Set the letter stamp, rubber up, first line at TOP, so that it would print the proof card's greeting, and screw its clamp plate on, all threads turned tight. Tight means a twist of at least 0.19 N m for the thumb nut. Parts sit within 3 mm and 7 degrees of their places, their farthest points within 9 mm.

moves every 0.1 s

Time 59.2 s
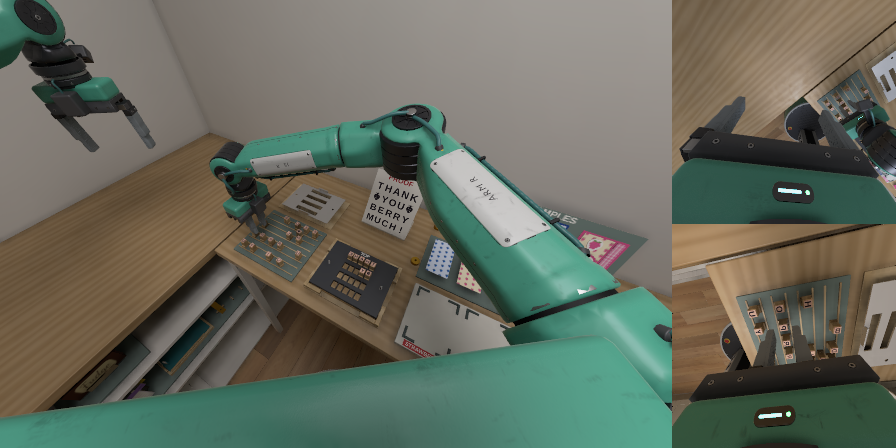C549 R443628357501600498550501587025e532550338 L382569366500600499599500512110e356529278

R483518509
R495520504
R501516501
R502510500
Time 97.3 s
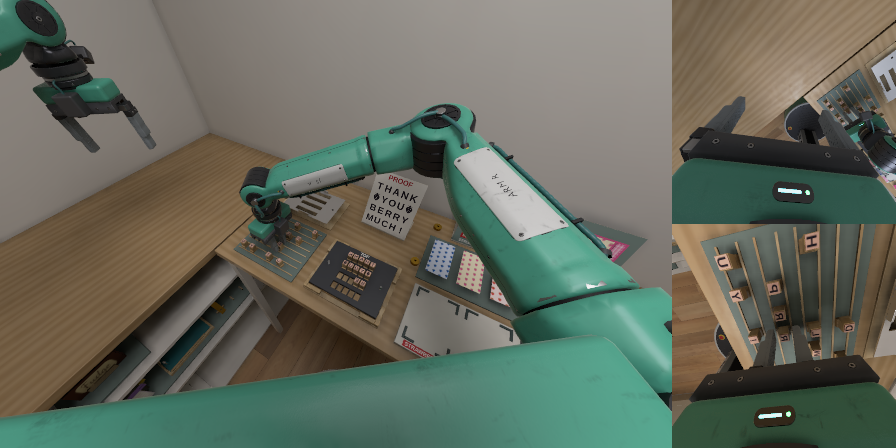C549 R460637347501600499551501586025e547550342 L382569366500600499599500512110e356529278

hold
hold
hold
R502499499500500500484
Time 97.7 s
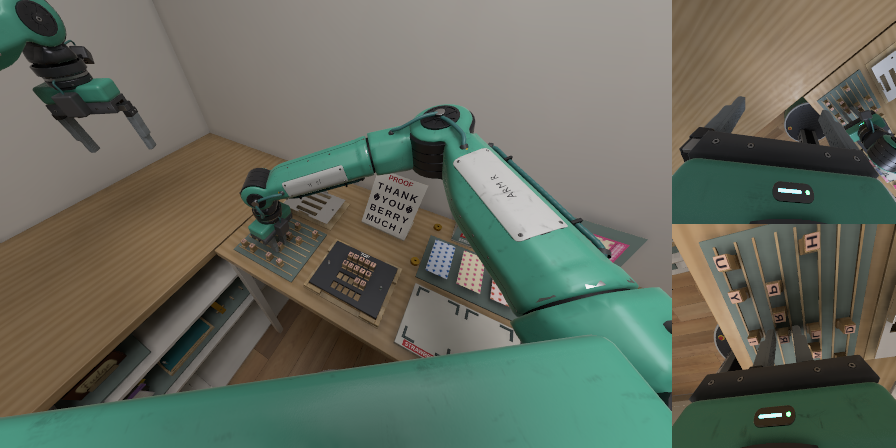C549 R460638347501600499551501586023e547551342 L382569366500600499599500512110e356529278

hold
R501499499
hold
R501499499500500500495
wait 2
R501493499
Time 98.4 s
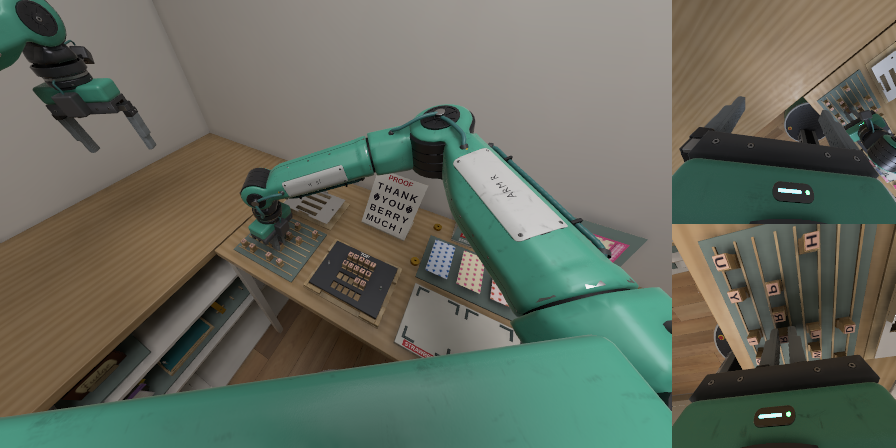C549 R460638347501600499551501586013e547551342 L382569366500600499599500512110e356529278

R501484498
R504473497
R510466494
R526472486e524477500
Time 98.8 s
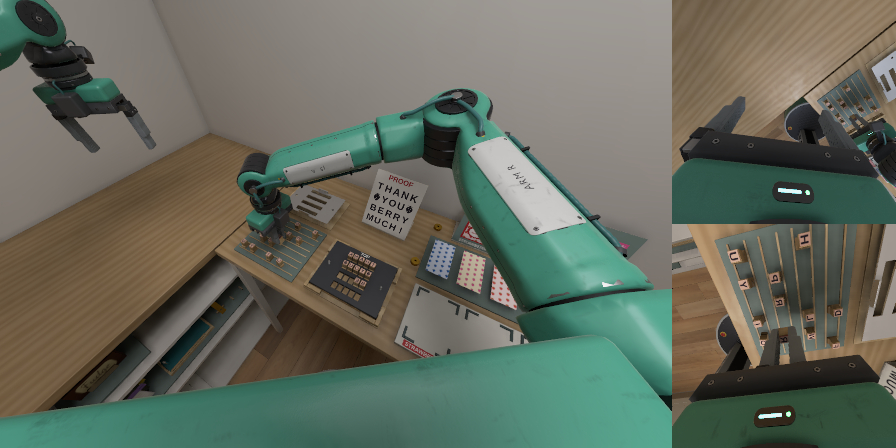C549 R463626345500600499551501586013e551545341 L382569366500600499599500512110e356529278

R540482478e538482501
R548492474e543488500
R549498473
R549500472
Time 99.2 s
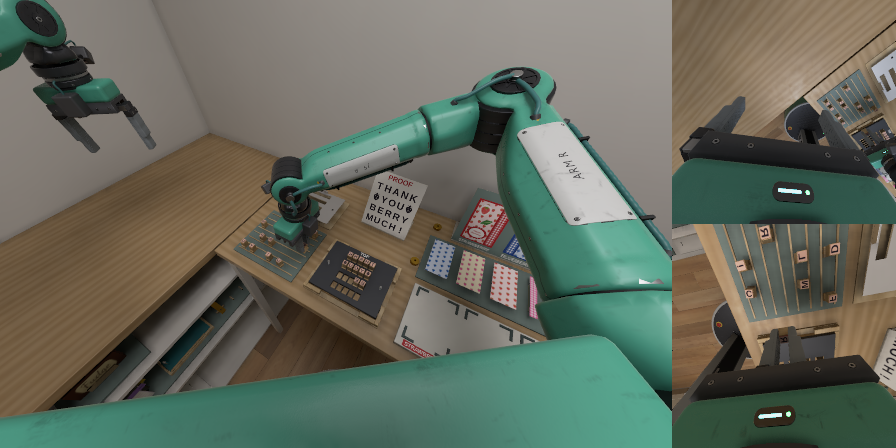C549 R482623335500600499551501586013e568538341 L381569366500600499599500512110e356529278

R549500472
R549501472500500500500
R549501472
R544504476e537499491
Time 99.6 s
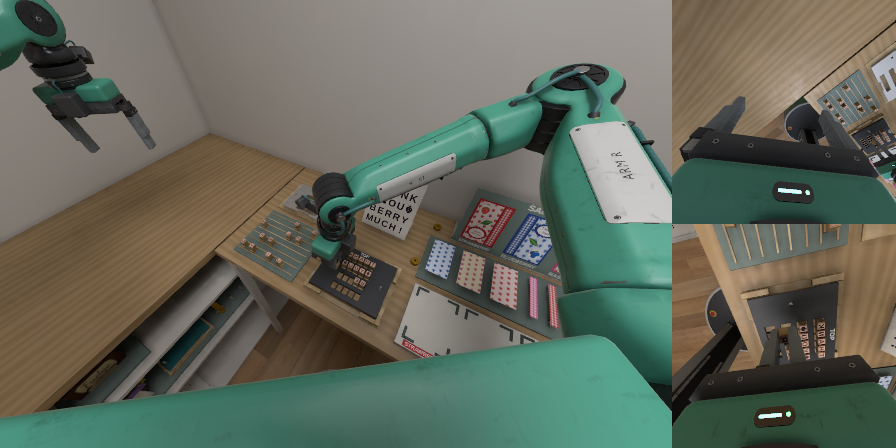C549 R503624323500600500551501586013e587536338 L381569366500600499599500512110e356529278

R536508480e528500492
R521514488e515507497
R508517495e503512501
R502514498
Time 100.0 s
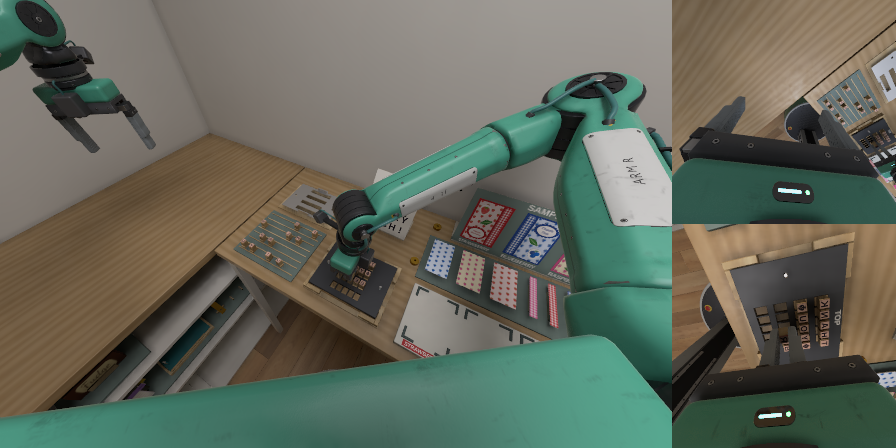C549 R510630319500600499551501586013e594538336 L381569366500600499599500512110e356529278

R501509499
R501505499
hold
hold
hold
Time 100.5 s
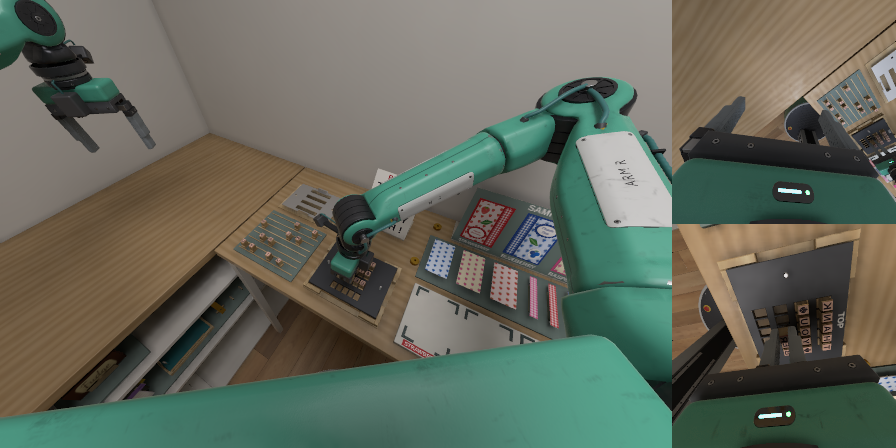C549 R510632319500600499551501586013e594539337 L381569366500600499599500512110e356529278

hold
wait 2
R501501499
R501503499
R501503499
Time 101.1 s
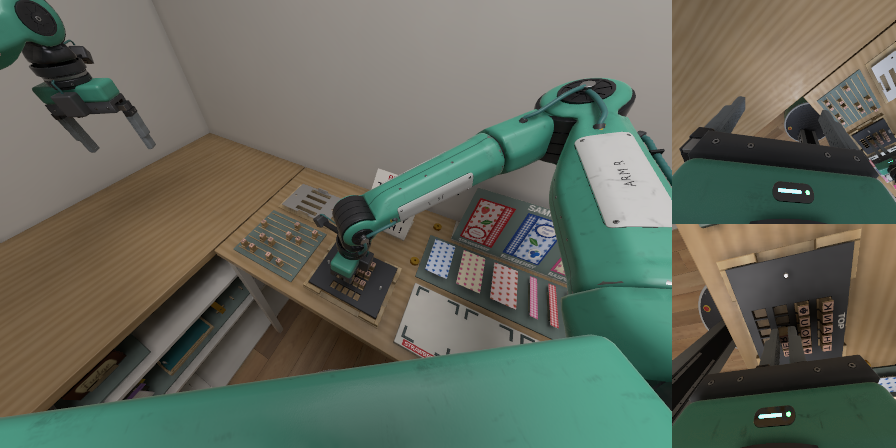C549 R510632319500600499551501586013e594540337 L381569366500600499599500512110e356529278

R501503499
R501504499
R501505499
R501503499
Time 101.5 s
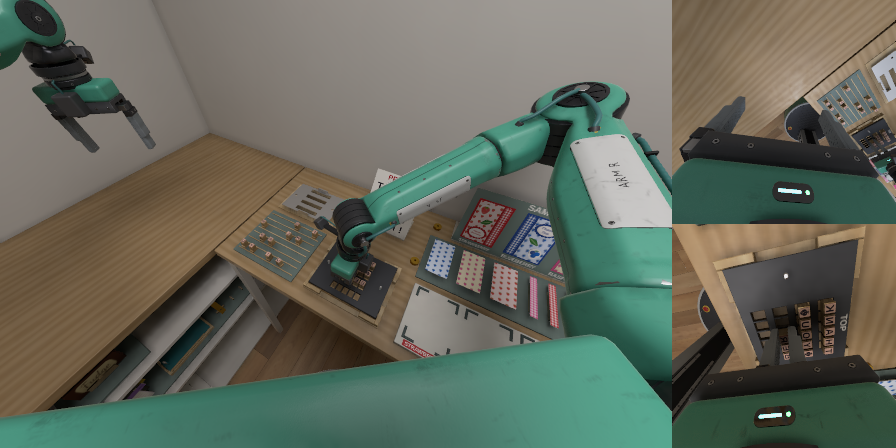C549 R510634319500600499550501586013e593541337 L381569366500600499599500512110e356529278

hold
hold
R501500499500500500510
R501500499500500500508
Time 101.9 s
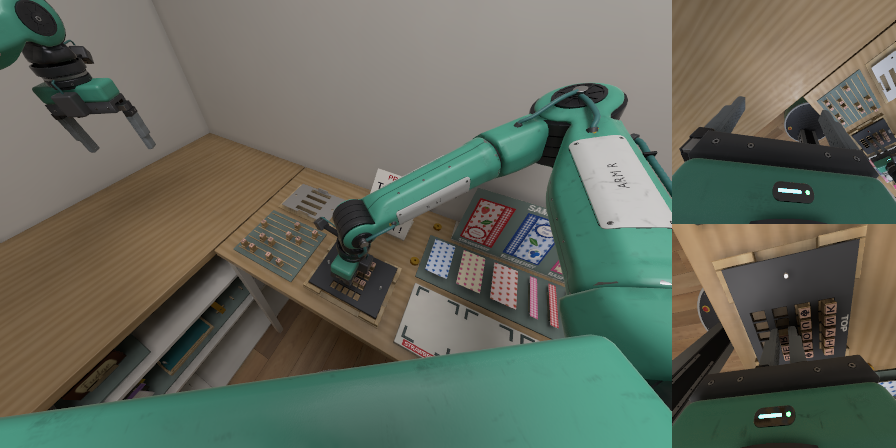C549 R510634319500600499551501586013e593541337 L381569366500600499599500512110e356529278

hold
hold
hold
hold
R501493499500500501504
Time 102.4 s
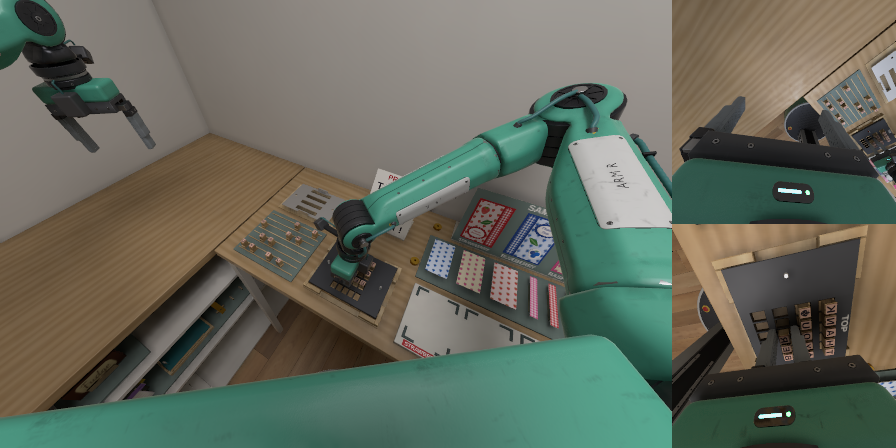C549 R510634319500600499550501586021e593542337 L381569366500600499599500512110e356529278

R499487500
R492483504500500500500
R482482510
R469487517e473494507
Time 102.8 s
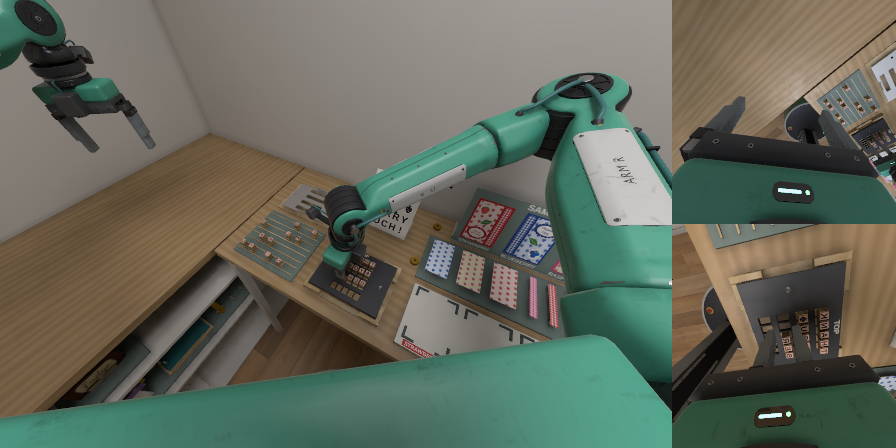C549 R504627322500600499551501586025e591538337 L381569366500600499599500512110e356529278

R460495522e463499509
R456499524
R456499524
R456498524
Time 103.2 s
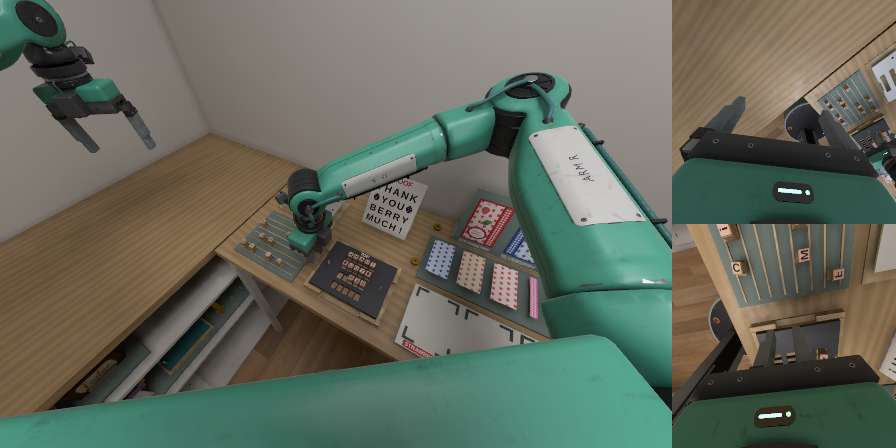C549 R485627333501600498551501586025e574539341 L381569366500600499599500512110e356529278

R456498524
R456499524
R456499524
R457501523
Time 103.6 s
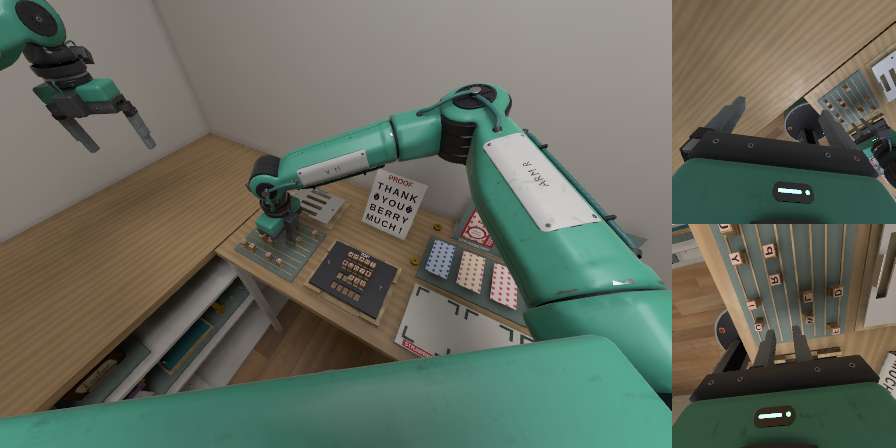C549 R465627344501600498551501586025e557543342 L381569366500600499599500512110e356529278

R460503522
R468510518
R478517513
R490519507
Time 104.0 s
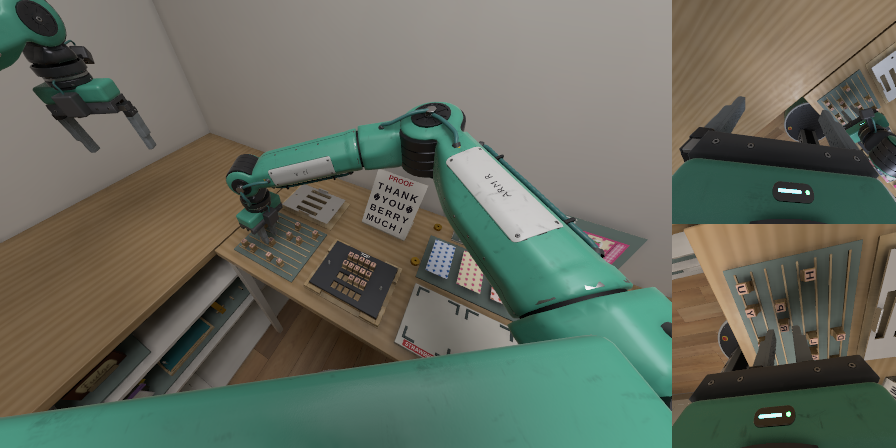C549 R453633351501600498550501586025e542549341 L382569366500600499599500512110e356529278

R498516502
R502512500
R502508499
R501503499
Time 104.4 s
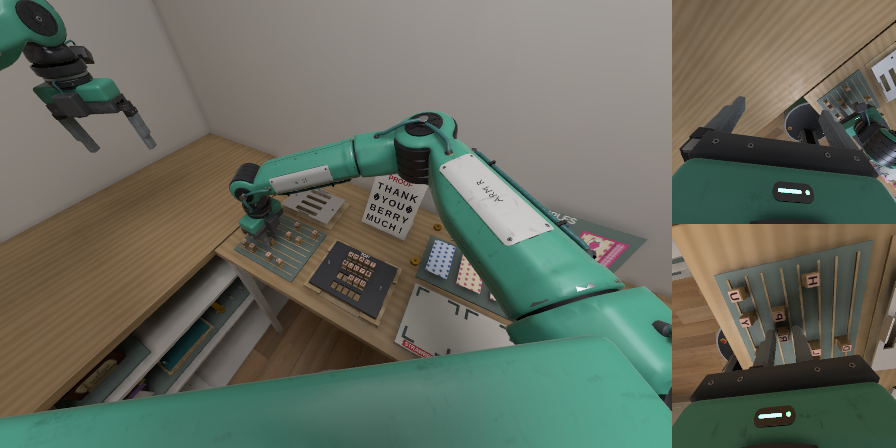C549 R453638351500600499551501586025e541553340 L382569366500600499599500512110e356529278

hold
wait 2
R501499499500500500484
hold
hold
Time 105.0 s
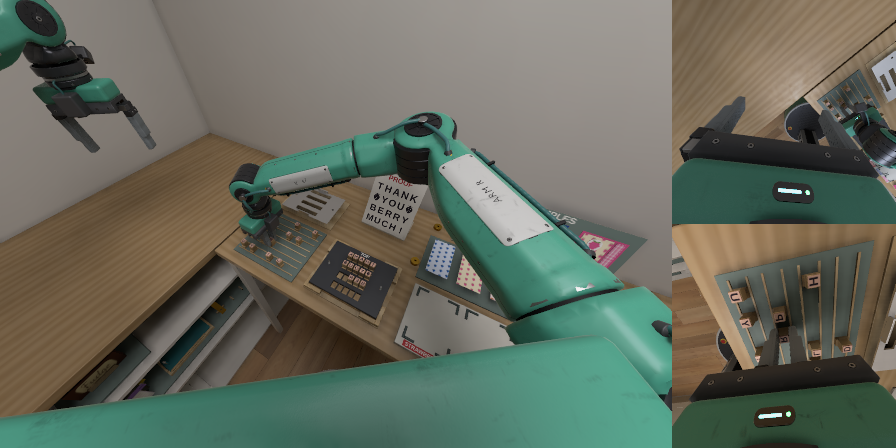C549 R452638351500600499551501586013e541553340 L382569366500600499599500512110e356529278

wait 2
R502499499500500500495
hold
R501499499
hold
R501496499
R501490499e499492499
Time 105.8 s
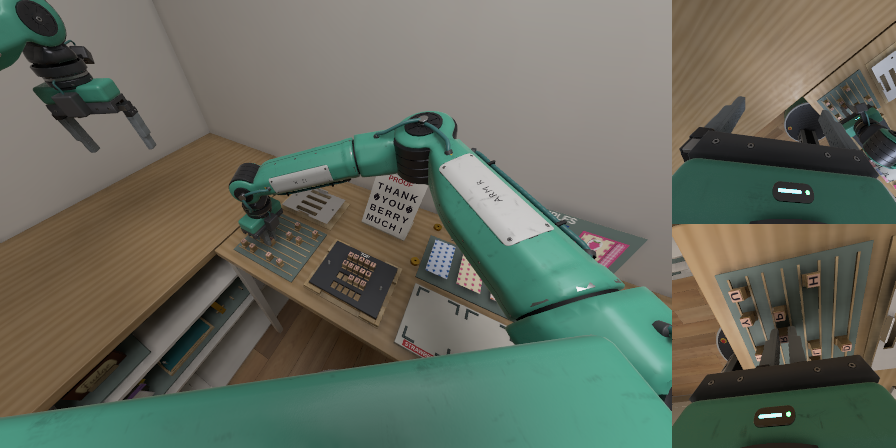C549 R453637351500600499551501586013e541553340 L382569366500600499599500512110e356529278

R502481498e501486499
R504471497e504484500
R513469492e515484502
R529476484e528482503
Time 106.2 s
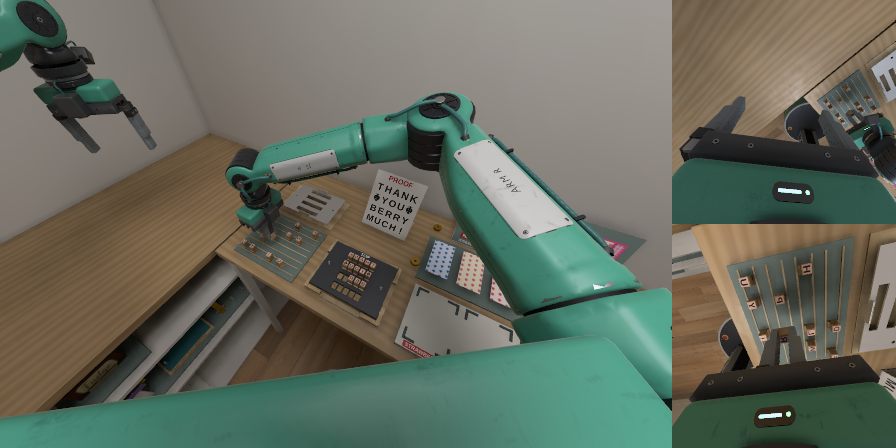C549 R456626349500600499550501586013e544546341 L382569366500600499599500512110e356529278

R541485478e539486504
R545493475e541490503
R546498474e540492501
R546500474
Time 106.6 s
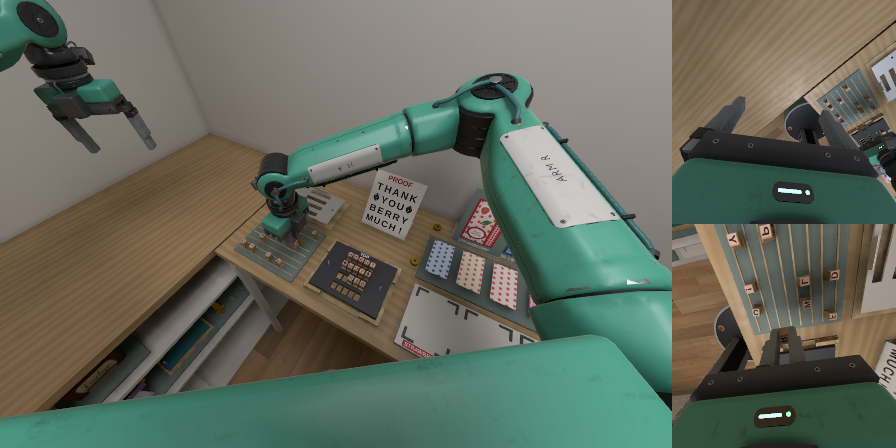C549 R475623338500600499550501586013e562539342 L381569366500600499599500512110e356529278

R546499475
R547500474
R546501474
R545501475500500500500
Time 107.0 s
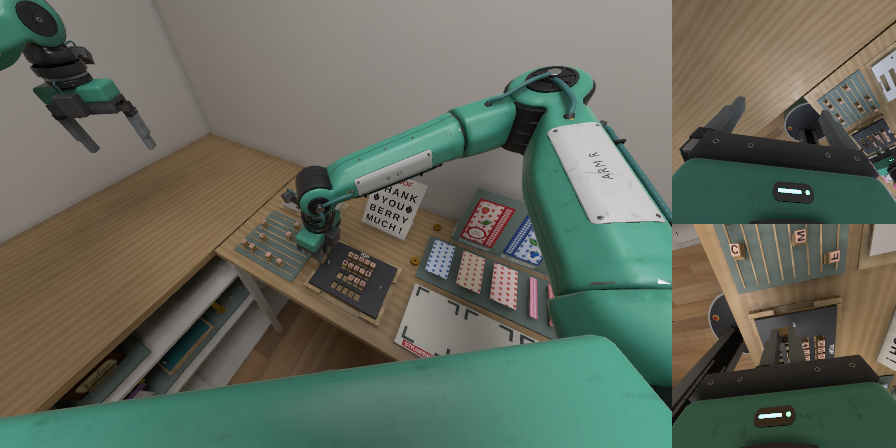C549 R494623328500600499550501586013e579537340 L381569366500600499599500512110e356529278

R541503477e534497492
R534508481
R522512488
R510515494
